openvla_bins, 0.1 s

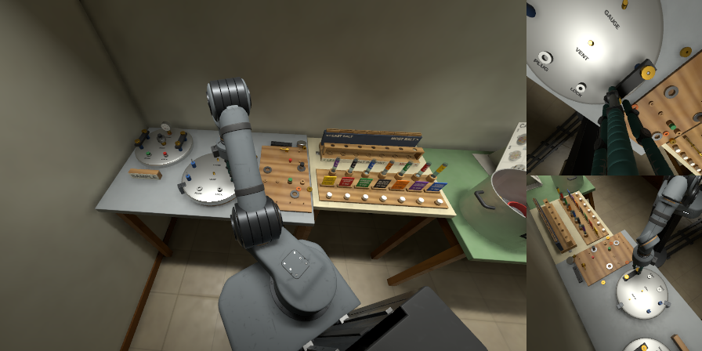R -134 -7 929, -2 64 77, 9 -77 64, 33. Base. Head -28 51. Camera 832, 0 -63 -78

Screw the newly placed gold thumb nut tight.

128 128 128 129 102 95 66 128 128 128 128 128
